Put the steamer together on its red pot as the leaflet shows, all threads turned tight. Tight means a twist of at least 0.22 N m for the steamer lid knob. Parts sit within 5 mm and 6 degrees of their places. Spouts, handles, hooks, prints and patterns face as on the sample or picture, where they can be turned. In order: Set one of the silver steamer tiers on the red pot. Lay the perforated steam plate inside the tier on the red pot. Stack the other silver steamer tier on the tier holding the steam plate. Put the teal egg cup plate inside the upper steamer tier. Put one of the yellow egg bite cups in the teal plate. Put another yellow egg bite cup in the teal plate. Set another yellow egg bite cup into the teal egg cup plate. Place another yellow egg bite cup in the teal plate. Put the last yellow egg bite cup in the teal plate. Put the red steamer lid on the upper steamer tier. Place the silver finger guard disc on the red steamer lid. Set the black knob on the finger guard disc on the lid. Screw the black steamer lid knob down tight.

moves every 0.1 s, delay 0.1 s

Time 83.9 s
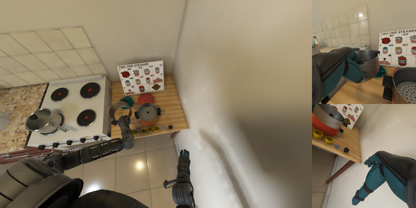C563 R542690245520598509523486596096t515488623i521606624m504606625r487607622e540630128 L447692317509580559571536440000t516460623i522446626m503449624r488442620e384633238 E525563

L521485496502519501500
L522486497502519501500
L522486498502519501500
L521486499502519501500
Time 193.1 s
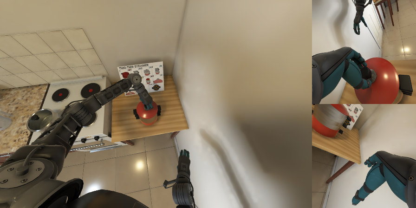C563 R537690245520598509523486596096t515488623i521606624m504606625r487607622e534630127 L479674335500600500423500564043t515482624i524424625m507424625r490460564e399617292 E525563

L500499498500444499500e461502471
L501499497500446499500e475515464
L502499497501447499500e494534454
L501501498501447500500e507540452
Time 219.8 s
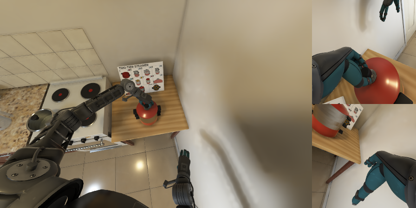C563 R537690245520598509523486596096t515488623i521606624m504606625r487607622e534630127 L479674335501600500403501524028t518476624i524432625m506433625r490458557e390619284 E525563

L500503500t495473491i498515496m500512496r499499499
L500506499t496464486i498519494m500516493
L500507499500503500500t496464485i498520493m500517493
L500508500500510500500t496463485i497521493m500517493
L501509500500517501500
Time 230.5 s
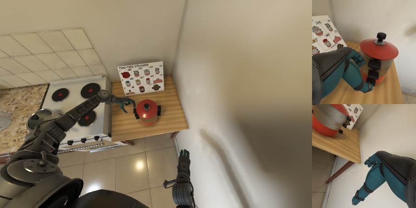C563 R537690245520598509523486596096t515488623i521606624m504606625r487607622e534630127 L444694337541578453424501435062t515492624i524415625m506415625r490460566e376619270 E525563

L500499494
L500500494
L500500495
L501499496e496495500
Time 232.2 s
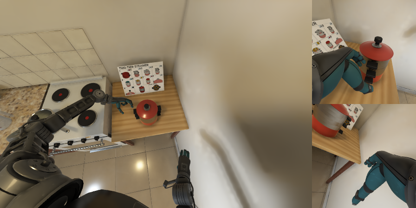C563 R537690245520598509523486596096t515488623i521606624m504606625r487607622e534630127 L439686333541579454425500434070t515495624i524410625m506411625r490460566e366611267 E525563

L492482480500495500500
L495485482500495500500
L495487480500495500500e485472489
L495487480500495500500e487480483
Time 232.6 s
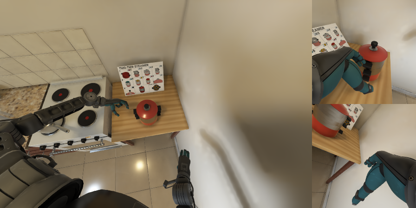C563 R537690245520598509523486596096t515488623i521606624m504606625r487607622e534630127 L434677324544580458430500428070t515496624i523410625m506411625r490460566e356595262 E525563

L495487479500495501500e488490474
L495488478500494501500e489498465
L494487478500494500500e491502461
L494486477500494500500e493503458
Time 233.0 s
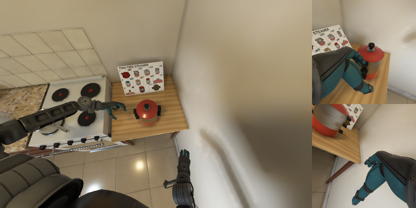C563 R537690245520598509523486596096t515488623i521606624m504606625r487607622e534630127 L432671316546580462436500423070t515496624i523410625m506411625r490460566e351589252 E525563

L494486477501494501500e495503456
L495490484501495501500e498502469
L497495494500498500500e499500486
L500499500e500501498
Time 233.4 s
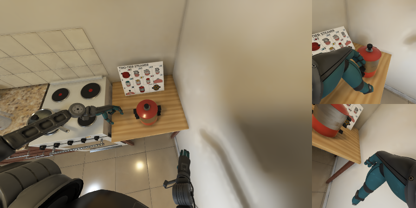C563 R537690245520598509523486596096t515488623i521606624m504606625r487607622e534630127 L430666308548581467443500418070t515496624i523410625m506411625r490460566e349590236 E525563

hold
hold
hold
L500500500
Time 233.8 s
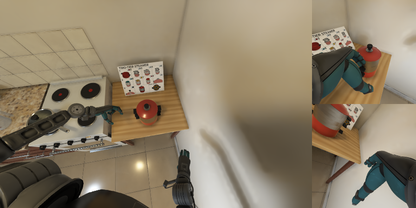C563 R537690245520598509523486596096t515488623i521606624m504606625r487607622e534630127 L430666308548581467443500418070t515496624i523410625m506411625r490460566e349590236 E525563

hold
hold
hold
hold
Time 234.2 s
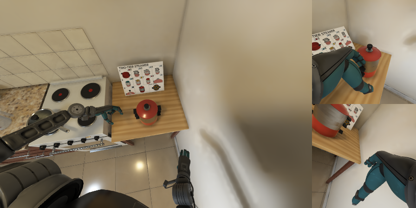C563 R537690245520598509523486596096t515488623i521606624m504606625r487607622e534630127 L430666308548581467443500418070t515496624i523410625m506411625r490460566e349590236 E525563

hold
hold
hold
hold
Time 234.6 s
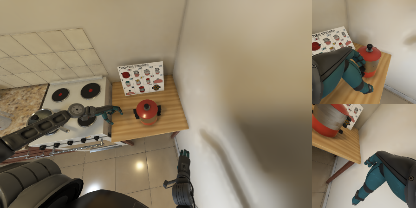C563 R537690245520598509523486596096t515488623i521606624m504606625r487607622e534630127 L430666308548581467443500418070t515496624i523410625m506411625r490460566e349590236 E525563

done
